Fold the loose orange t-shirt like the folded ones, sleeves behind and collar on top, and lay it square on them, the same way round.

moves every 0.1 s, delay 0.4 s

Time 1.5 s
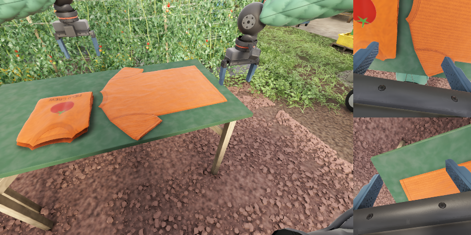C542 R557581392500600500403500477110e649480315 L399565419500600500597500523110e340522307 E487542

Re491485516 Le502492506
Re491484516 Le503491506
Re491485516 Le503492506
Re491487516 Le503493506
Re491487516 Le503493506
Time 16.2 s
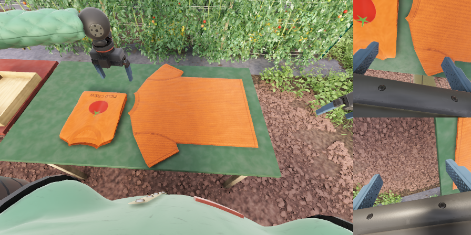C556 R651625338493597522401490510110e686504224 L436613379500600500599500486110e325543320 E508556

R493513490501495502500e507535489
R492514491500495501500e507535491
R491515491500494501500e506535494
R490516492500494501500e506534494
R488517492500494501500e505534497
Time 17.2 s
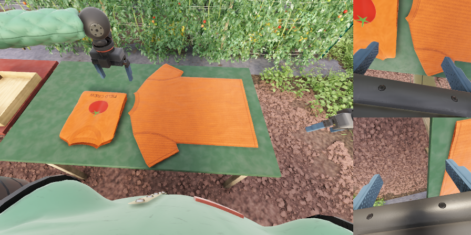C556 R644642330482596522402484490110e691531211 L436613379500600500599500486110e325543320 E508556

R479514498500491500500e503530510
R478514499500491500500e502528511
R478513500501490500500
R476513500501489501500
R476511501500490500500
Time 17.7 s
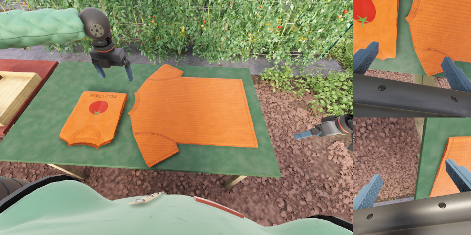C556 R635651328477595519405482475110e693544213 L436613379500600500599500486110e325543320 E508556

R476510502500489500500e501526518
R476510502501489500500e500521520
R474509503501488500500e500518523
R471511503501486499500e499522527
R472509504501486498500e499519528
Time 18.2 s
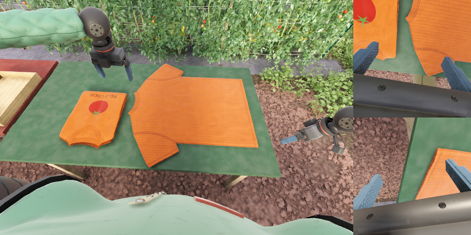C556 R624658329474595515411482459110e693555218 L436613379500600500599500486110e325543320 E508556

R476508503501487498500e499514526
R479505503501488499500e499511523
R480505502501489499500e498511524
R480504502501489498500e498511524
R482503502501489497500e498507525
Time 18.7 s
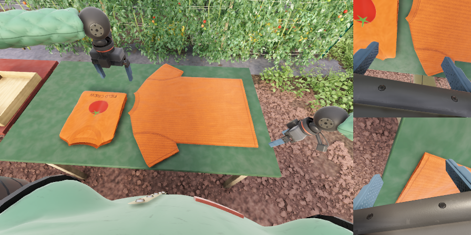C556 R612663331472595511422484440110e693562228 L436613379500600500599500486110e325543320 E508556

R483503502501489497500e497505527
R484502503501489497500e497502528
R485502502501489497500e497504525
R487501502501489497500e496503525
R488501501500489497500e497500525
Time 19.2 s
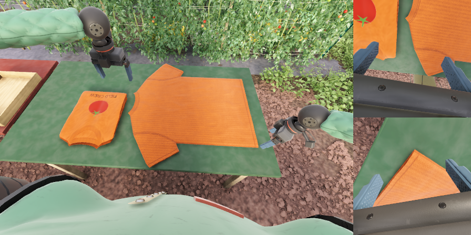C556 R603666333474596507435488425110e692565239 L436613379500600500599500486110e325543320 E508556

R490500501501489497500e496497525
R491500501501490497500e496498523
R492500501501491497500e496496523
R493500501500491496500e496496524
R494499501500491496500e496495523
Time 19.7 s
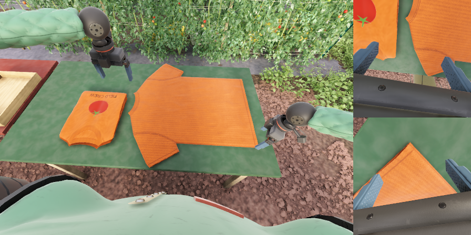C556 R596667334478598503451492413110e691565250 L436613378500600500599500486110e325543319 E508556

R495499500500491496500e495496522
R496499501501492496500e496494520
R498498501501492496500e496491520
R499498500500492497500
R499498500500493497500e496493517
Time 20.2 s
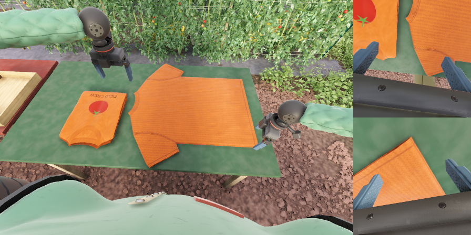C556 R593668335484599501465495406110e689562259 L436613378500600500599500486110e325543319 E508556

R499498500500494496500
R500498501501494496500e495492518
R500498500501494497500
R501497501500495497500e496492515
R502498500500495497500e496493514
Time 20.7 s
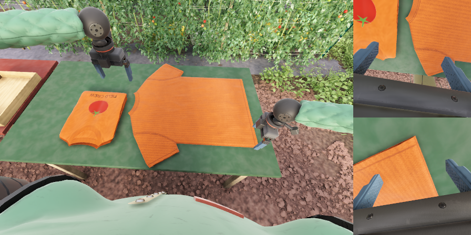C556 R592667336490600500478498403110e688558266 L436613378500600500599500486110e325543319 E508556

R502498501500496497500e497492513
R501498499500496498500
R501498500500496498500e496495512
R502498499500497498500
R502497500500497498500e497494510
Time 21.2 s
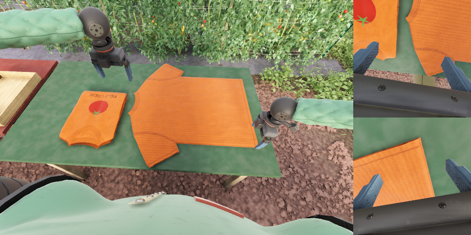C556 R593667336495600500486499401110e687555270 L436613378500600500599500486110e325543319 E508556

Re497495509
R501499500500498499500
hold
R501498500501499499500
R500498499
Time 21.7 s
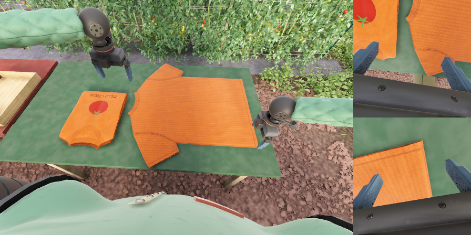C556 R594666337499600500492500400110e686552273 L436613378500600500599500486110e325543319 E508556

hold
hold
hold
hold
hold
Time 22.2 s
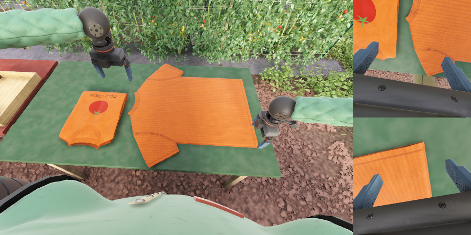C556 R594666337500600500494500400110e686551273 L436613378500600500599500486110e325543319 E508556

R500498498
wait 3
R500500499500500500460 L502502494500503500460
R500501499500500500460e498505504 L505505489500507500460
R500501499500500500460e499507502 L507508485500509500460
R500501499500500500460e499510501 L508509483500510500460
R500502499500500500475 L509510482500511500500
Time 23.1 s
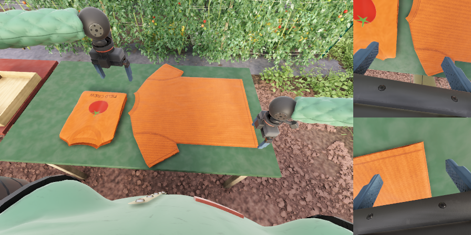C556 R594666337500600500494500400110e686551273 L436614378500600500599500484107e325543319 E508556

R500502499 L510510480500512500500
R500503499 L510512479500513500500
R500503499 L510514478500514500500
R500503499 L511515477500515500500
R500503499 L512515476500515500500
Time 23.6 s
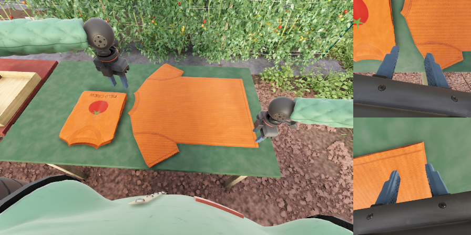C556 R594667337500600500494500400045e686554272 L440619369500600500594500466045e325545320 E508556

R500503499 L512517476500516499500
R500503499 L512519475500516499500e509507511
R500503499 L512520474500516500500e509506513
R500504499 L512521474500516500500e511509514
R500504499 L513523473500517500500e511510515
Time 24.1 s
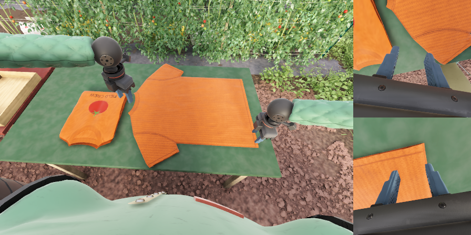C556 R594670337500600500494500400045e686555273 L446627358500600500581500442045e327549323 E508556

R499504499 L512524473500517500500
R499503499 L513525473500517500500
R500504499 L512526474500517500500
R500503499 L512527474500517500500
R500503499 L512527475500516500500
